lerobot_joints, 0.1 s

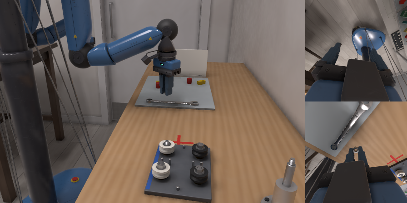R joints 40 -7 120 1 -113 -48, 312 -407 84, 1 1 -100, 15 -99 0, 16. L joints 10 -24 134 0 -111 -10, 276 250 87, 0 0 -100, 0 -100 0, 94. Torso joints 777. Base. Camera -268 -1132 427, 54 75 -38, 81 -58 0
{"right_j1.pos": 40.0, "right_j2.pos": -6.9, "right_j3.pos": 120.1, "right_j4.pos": 0.8, "right_j5.pos": -112.9, "right_j6.pos": -48.2, "right_grip.pos": 17, "left_j1.pos": 10.0, "left_j2.pos": -23.6, "left_j3.pos": 134.1, "left_j4.pos": 0.0, "left_j5.pos": -110.6, "left_j6.pos": -10.0, "left_grip.pos": 100, "t1.pos": 776.6, "forward.pos": 0.0, "left.pos": 0.0, "turn_left.pos": 0.0}

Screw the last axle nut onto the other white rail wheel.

{"right_j1.pos": 52.1, "right_j2.pos": -5.3, "right_j3.pos": 118.3, "right_j4.pos": 0.4, "right_j5.pos": -112.9, "right_j6.pos": -73.0, "right_grip.pos": 0, "left_j1.pos": 9.9, "left_j2.pos": -23.6, "left_j3.pos": 134.1, "left_j4.pos": 0.0, "left_j5.pos": -110.6, "left_j6.pos": -9.9, "left_grip.pos": 100, "t1.pos": 776.6, "forward.pos": -0.2, "left.pos": -0.2, "turn_left.pos": 0.0}
